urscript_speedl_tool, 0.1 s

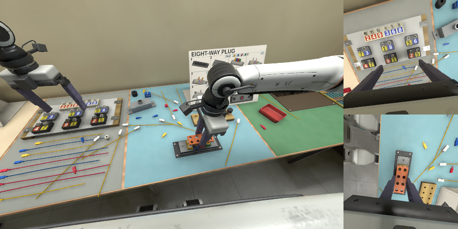R 115 406 223, 0 100 0, -17 0 99, 37. L -432 338 322, 0 100 0, 100 0 10, 128. Base. Head -6 50. Camera 485, 0 76 65, 100 0 0

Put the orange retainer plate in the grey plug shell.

speedl(in_tool([-0.005, -0.005, 0.020, 0.00, 0.00, 0.00]), a=5) # right
rq_move(201) # right
speedl(in_tool([0.000, 0.000, 0.000, 0.00, 0.00, 0.00]), a=5) # left
rq_move(0) # left
set_base([0.000, 0.000, 0.00])
set_head([0.00, 0.00])
